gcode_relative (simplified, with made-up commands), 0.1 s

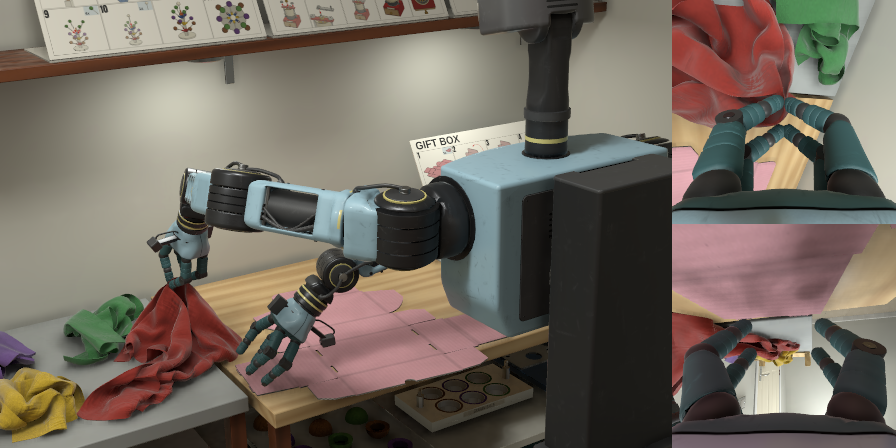R 453 302 41, 17 70 -70, -97 24 0, 64, tips 18 -41 131, 19 40 131, -19 41 131, -19 -41 131. L 700 337 131, 42 10 -90, 88 19 43, 0, tips 17 6 129, 19 -8 130, -19 -5 128, -19 5 129. Base. Camera -972 952 827, 82 -47 -32, -51 -86 -3

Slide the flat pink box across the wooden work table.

T1 G91 G1 X-1.8 Y-18.3 Z3.0 A-1.6 B0.1 C0.4 S65.9
T2 G91 G1 X-9.1 Y9.3 Z1.3 A-0.7 B1.7 C-0.4 S0.0
